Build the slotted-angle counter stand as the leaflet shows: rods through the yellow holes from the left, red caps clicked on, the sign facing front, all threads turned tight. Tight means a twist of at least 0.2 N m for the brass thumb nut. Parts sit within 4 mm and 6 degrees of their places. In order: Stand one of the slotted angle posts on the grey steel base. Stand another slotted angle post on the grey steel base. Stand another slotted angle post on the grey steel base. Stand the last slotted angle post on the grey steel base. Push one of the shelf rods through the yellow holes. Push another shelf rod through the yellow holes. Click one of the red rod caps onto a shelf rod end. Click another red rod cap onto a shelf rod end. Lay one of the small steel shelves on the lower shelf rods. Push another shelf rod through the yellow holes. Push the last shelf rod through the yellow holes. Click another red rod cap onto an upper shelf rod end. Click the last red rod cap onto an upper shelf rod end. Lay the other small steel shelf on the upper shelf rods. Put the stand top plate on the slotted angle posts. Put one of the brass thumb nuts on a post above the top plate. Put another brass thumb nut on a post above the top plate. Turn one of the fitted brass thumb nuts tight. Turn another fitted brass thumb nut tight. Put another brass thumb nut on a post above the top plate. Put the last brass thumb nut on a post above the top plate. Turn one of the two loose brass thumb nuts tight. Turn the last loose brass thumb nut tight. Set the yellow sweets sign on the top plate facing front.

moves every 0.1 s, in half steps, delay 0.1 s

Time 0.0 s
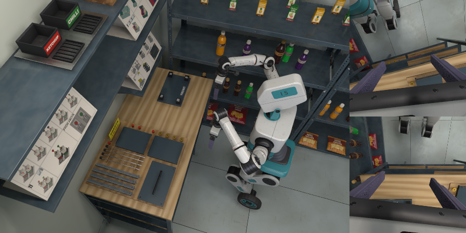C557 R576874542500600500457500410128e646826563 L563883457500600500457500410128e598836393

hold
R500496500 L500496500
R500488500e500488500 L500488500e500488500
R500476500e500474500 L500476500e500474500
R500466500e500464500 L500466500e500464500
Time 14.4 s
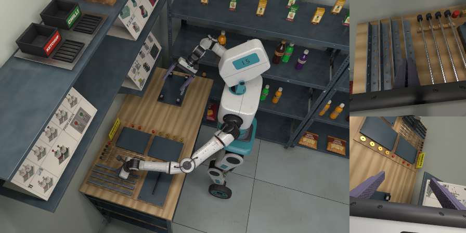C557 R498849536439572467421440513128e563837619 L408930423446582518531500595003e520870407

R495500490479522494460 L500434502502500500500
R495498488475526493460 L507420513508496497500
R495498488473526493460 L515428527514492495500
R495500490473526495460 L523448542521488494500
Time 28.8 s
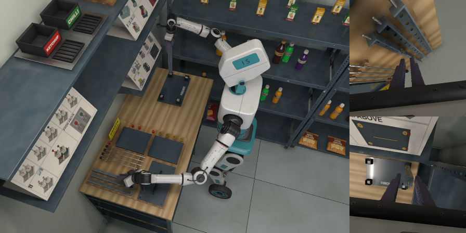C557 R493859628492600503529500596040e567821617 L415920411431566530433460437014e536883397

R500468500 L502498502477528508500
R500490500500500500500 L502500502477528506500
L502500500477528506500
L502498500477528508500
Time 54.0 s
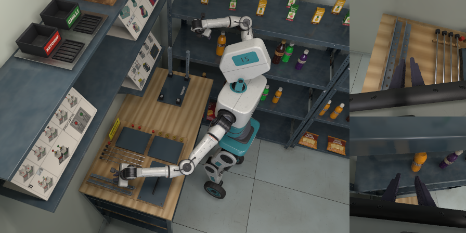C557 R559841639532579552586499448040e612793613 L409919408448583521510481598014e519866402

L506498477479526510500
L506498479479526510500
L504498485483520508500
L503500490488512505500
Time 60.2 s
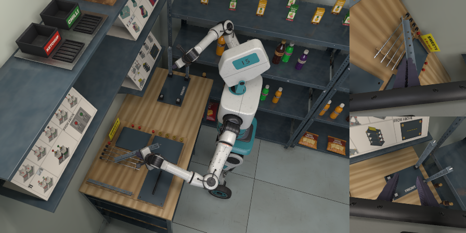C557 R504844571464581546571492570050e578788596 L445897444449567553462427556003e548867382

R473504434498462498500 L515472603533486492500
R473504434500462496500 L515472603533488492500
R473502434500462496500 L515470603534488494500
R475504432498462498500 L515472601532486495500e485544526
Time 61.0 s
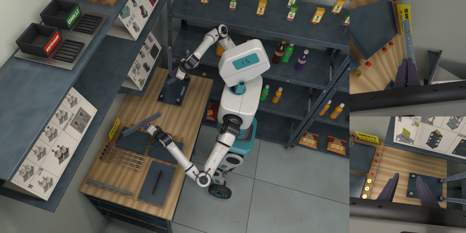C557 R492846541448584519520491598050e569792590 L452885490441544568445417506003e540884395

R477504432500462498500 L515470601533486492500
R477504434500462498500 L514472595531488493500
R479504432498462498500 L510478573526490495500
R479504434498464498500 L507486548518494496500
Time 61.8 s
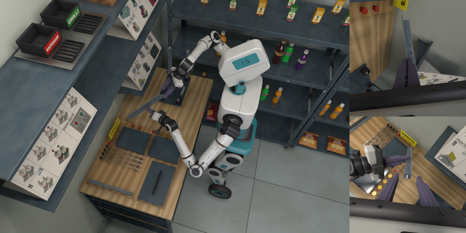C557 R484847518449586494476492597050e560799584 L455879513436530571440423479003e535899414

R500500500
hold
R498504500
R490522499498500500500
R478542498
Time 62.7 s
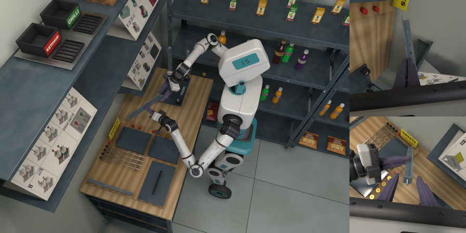C557 R478858517448585493476493597050e555805583 L455879513436530571441422479003e536900414

R490520499
R496506500
hold
R500498500500500500460
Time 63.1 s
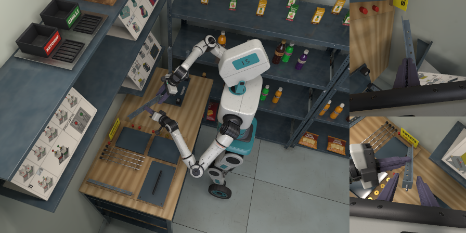C557 R476862517448585493476493597050e554806583 L455879513436529571441422478003e536900414

R500498500500500500460 L500498500
R502500500500500500460
R502500500
R500500500500500500471
hold
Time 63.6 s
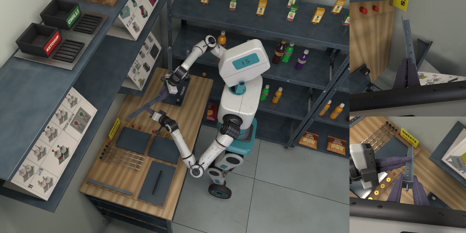C557 R476862517448585493476493597024e554806583 L455879513436529571441422479003e536900414

hold
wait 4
L500498500500500500519
hold
hold
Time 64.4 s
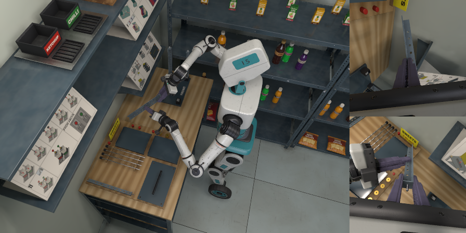C557 R476862517449586493476493597024e554807583 L455878513436529571441422479015e535899414

hold
hold
hold
L509498491
R500496500 L524492475e517490468
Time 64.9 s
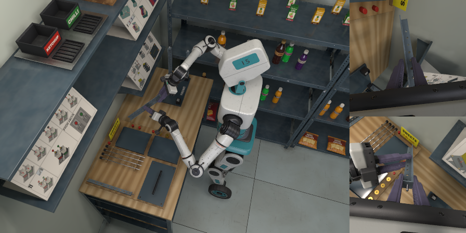C557 R476862517449586493476493597024e554807583 L455878513436529571441422479022e536899413

R501494506504494502500 L534484464e523484455
R500492516510480501500 L538484460e527484455
R499492524514470501500 L527488471e521488466
R499494526516468500500 L513494489
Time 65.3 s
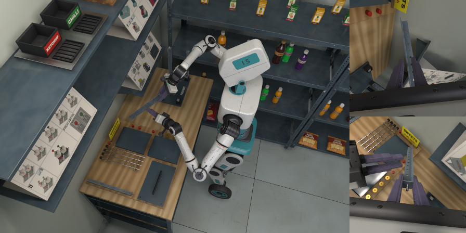C557 R476861519451587492466489593024e554807585 L462875505436529571441422479022e541896404

R499492526516468502500
R499492526516468502500
R499492526516468500500
R499492526516468500500
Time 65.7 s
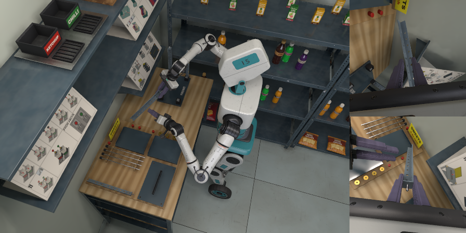C557 R476860525453588491443478579024e555809589 L463875504436529571441422479022e541896404

R499492526516468502500
R499492524516468502500 L500500500
R499492526516468500500
R499494526514468501500
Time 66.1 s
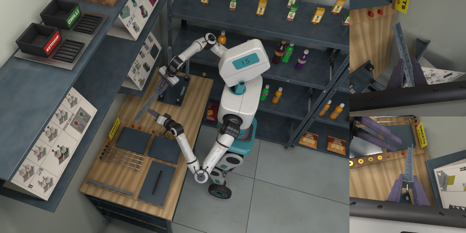C557 R476859531456590491425469559024e555810592 L463875504436529571441422479022e541896404

R499494526514468501500
R499494526516468500500
R499492526516470502500
R499492526516470502500
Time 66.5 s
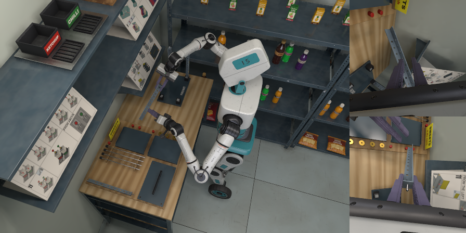C557 R476858537460591492413465534024e556811594 L463875504436529571441422479022e541896404

R499492526516468500500
R499492526514466501500
R499492526514468501500
R499494526516468500500
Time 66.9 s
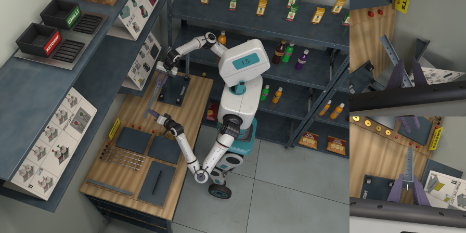C557 R475857543463592493407463506024e556812596 L463875504436529571441422479022e541896404

R499494526516468500500
R499492526516468500500
R499492526514468501500
R499492528514468501500
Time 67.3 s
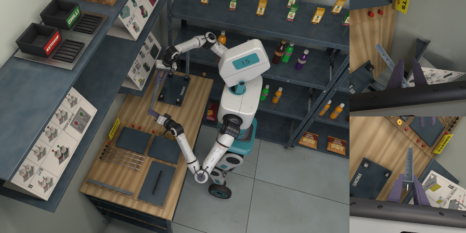C557 R475856549465594496409465478024e556812596 L463875504436529571441422479022e541896404

R499492528516468500500
R497492526516468498500
R497494526516468498500
R499494526516468500500
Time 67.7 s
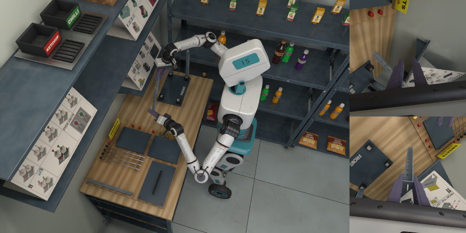C557 R475854555468595499417471452024e556812596 L463875504436529571441422479022e541896404

R499492528516468500500
R499492526514468501500
R499492526514468501500
R499492528516468498500
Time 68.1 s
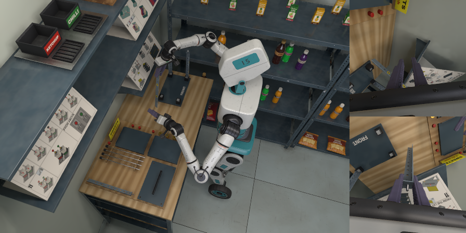C557 R475853561468595503432479430024e557812598 L463875504436529571441422479022e541896404

R499492528516468498500
R497492526516468498500
R497492526516468500500
R499492526516468500500
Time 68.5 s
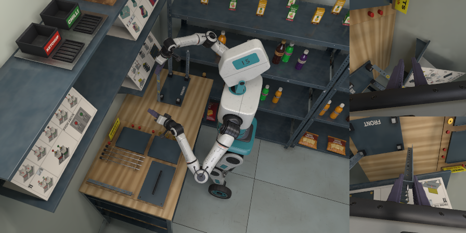C557 R474852568468595507452490413024e558812599 L463875504436529571441422479022e541896404

R499502524514472499500
R500518516510478499500
R499522510506486499500
hold
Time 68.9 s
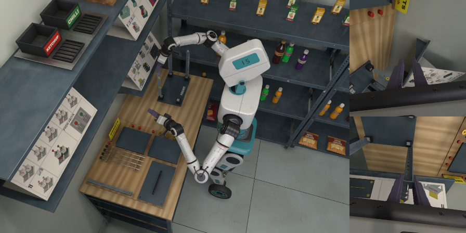C557 R474854572467594510470500405024e558813602 L463875504436529571441422479022e541896404

hold
hold
hold
hold
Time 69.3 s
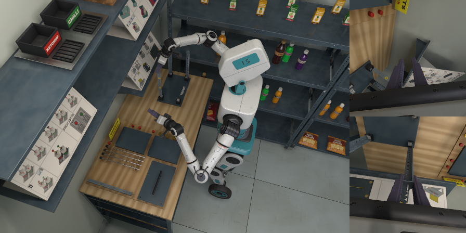C557 R474855573467594510471500404024e558813602 L463875504436529571441422479022e541896404

R502506500
R502514500
R502516502e503500506
R502512502
R502510500
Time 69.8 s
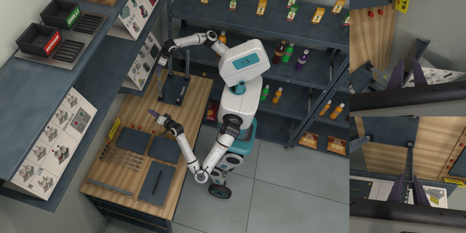C557 R474858573467594510471500404024e559814603 L463875504436529571441422479022e541896404

R500514500
R500520500
R500526500
R500530500
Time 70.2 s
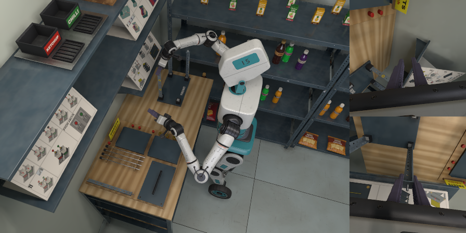C557 R474862573467594510471500404024e559816604 L463875504436529571441422479022e542896404

R500528500
R502516500
hold
hold
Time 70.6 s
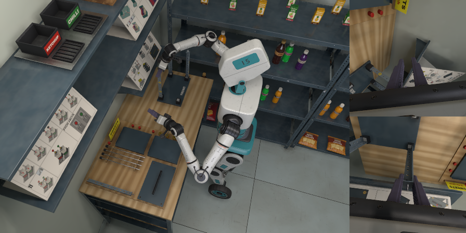C557 R474866573467594510471500404024e559817606 L463875504436529571441422479022e542896404

R500506500
R500506500500500498516 L501498494498500500500
L508482465488504501500
L517466432478508502500
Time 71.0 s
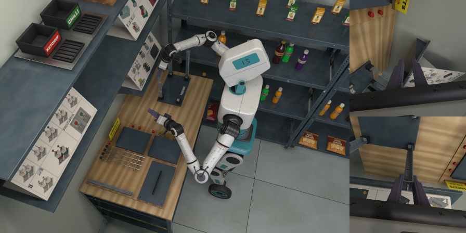C557 R474866573467594510471500404024e559818605 L464874503437531571441422480022e542893401

R500504498 L523458415472510503500
L523458415472510503500
R500500500 L523456417472510503500
R500494500 L523458417472510503500
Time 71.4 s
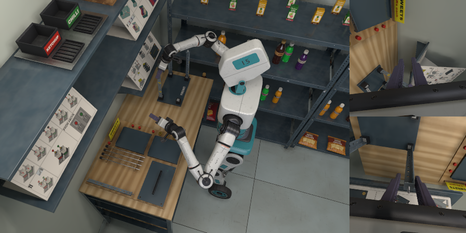C557 R474867572467594510471500404040e558818605 L468865484440543568442418501022e546874386

R500464500 L523458415472510503500
R502434496 L521458413472510503500
R514426478 L521456413470508503500
R528430457 L521458417472508503500
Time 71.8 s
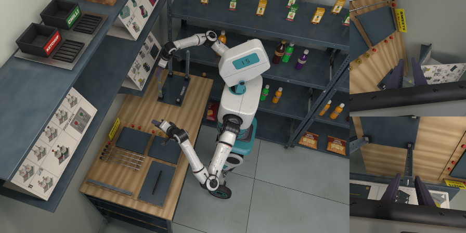C557 R475857572467594510471500404040e559813602 L473855466444555562445419522022e549866381

R538436444 L517468434478508500500
R543444433 L511480455486504499500
R545446429 L504490477492502501500
R547446429
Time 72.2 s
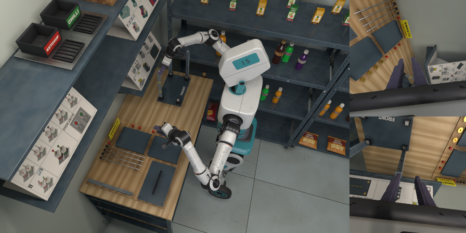C557 R483844558467594510471500404040e560805595 L477849453445563556448423536022e550862380

R547446429
R543450433 L500500500
R533462448
R523474465
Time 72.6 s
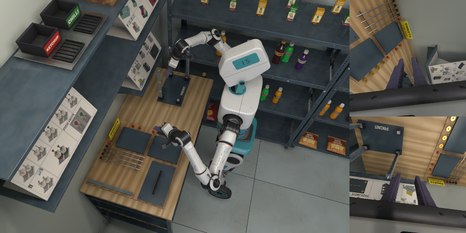C557 R493832543467594510471500404040e562798587 L476849453446563555448423537022e550862380

R510488485
L500500500
R500500500
hold
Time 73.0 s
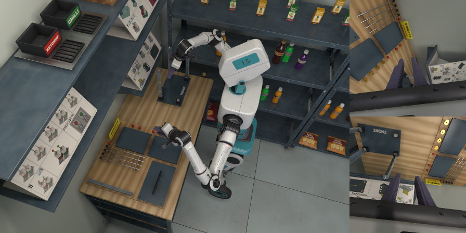C557 R495830540467594510471500404040e562797585 L476849453446563555448423537022e550862380

hold
B500500495
B500500486
B500500477
L500500502 B500500468
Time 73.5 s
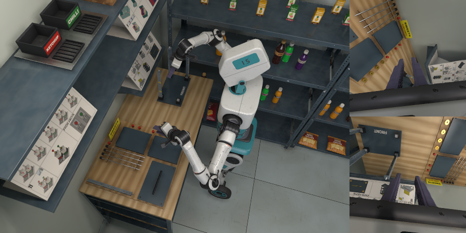C557 R496830543468594511468500405040e565797587 L475849457447563557449423538022e545862383

R500500502 L500500502 B500500459
B500500451
L498500502 B500500444
R500500502 B500500438
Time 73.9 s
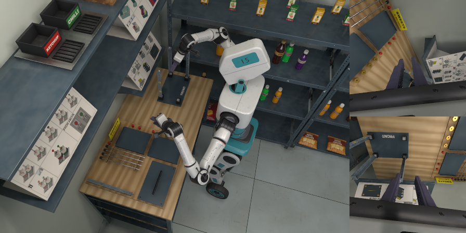C557 R503830559469594515456500410040e578797593 L470849476455563564455423545022e528861394

L500500502 B500500433
B500500428
B500500424
B500500422
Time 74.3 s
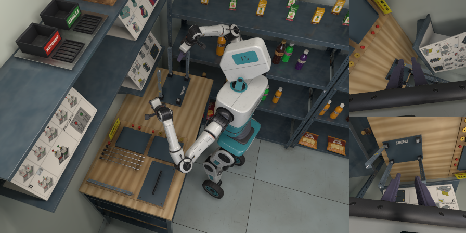C557 R517830581473594521438500422040e599797598 L467849507470563572465423553022e506861415

R502500500 B500500422
B500500422
B500500423
R500500500 B500500425
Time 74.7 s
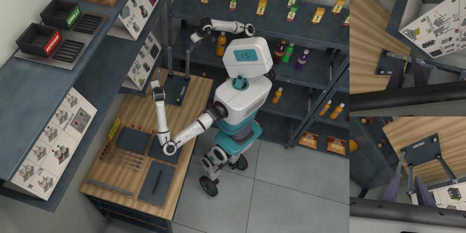C557 R539830601479594527421500439040e622797598 L472849542488563577479423560022e487861443

B500500429
B500500433
B500500439
B500500445
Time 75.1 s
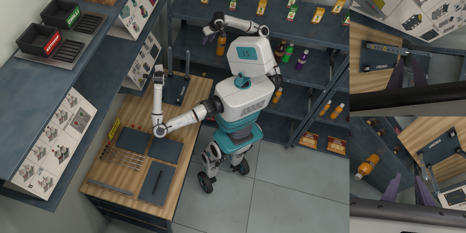C557 R562830615485594531409500458040e642797594 L484849571505563577493423563022e477861470

B500500453
B500500461
R498500498 B500500470
Re499494494 L498500498 B500500478
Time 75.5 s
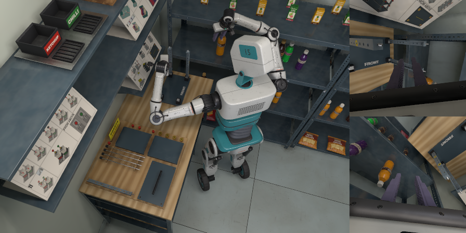C557 R578830621490594532404500471040e653797589 L495849588516563576502423564022e474861487

B500500488
R498500500 L498500496 B498500496
B488500500
B474500500
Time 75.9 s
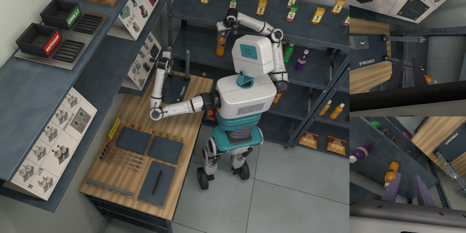C557 R581830621491594533403500474040e655796586 L497849591518563575504423564022e475862489

B460500499
L503494494 B450500499
B445500499
B445500500
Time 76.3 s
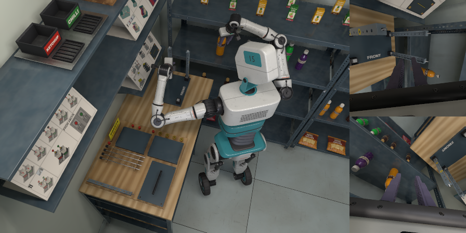C557 R586830603491594533403500474040e660796566 L502849572518563575504423564022e479862469

B450500500
B460500499
B473500499
B488500500
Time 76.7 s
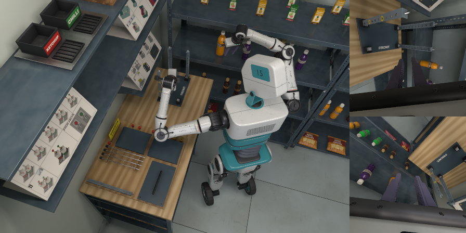C557 R591829582491594533403500474040e665796547 L507848552519563576504423563022e484862451

B499500506
B502500518
B501500533
R497498494 L497500494 B500500546
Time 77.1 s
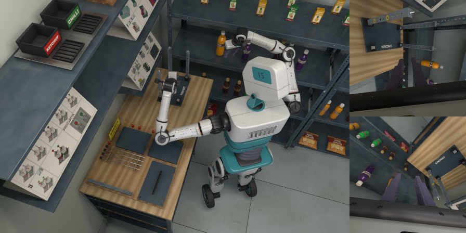C557 R587830581490594532404500471040e660796550 L504849547516563576501423564022e485862443

B500500557
L498500498500498500500 B499500565
R498500500 B499500569
B500500570
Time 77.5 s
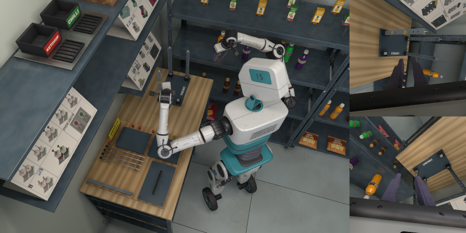C557 R566830572484594530411500454040e642796555 L490849524501563578489423563022e491863417

B500500568
B500500562
B500500553
B500500543
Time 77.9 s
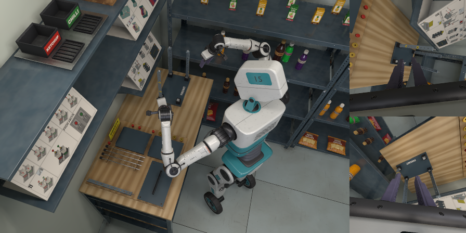C557 R545830558479594526423500437040e624796557 L481849496485563576477423559022e503863393

L500500502 B500500530
R502500502 B500500515
R502500504 L500500504
hold
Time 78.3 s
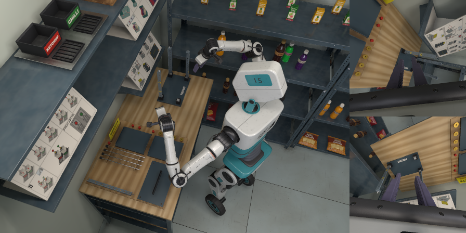C557 R538830552477594525428500431040e619796558 L479849485479563575472423557022e507862386

hold
L500500500
hold
L500500500500502500500
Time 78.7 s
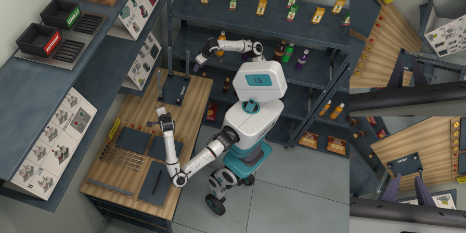C557 R538830552477594525428500431040e619796558 L479849486479563575472423557022e507862386

hold
hold
L495504494498500500492
L477524468491504507500
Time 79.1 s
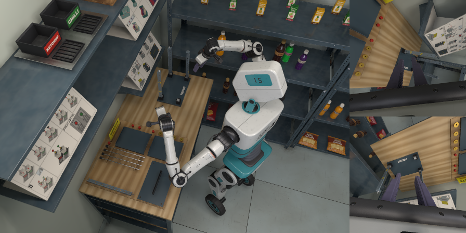C557 R538830552477594525428500431040e619796558 L479849485480563575473423558022e507862386

L456546440485506512500
L446556429481508514500
L444558427477508514500
L444558427477506514500
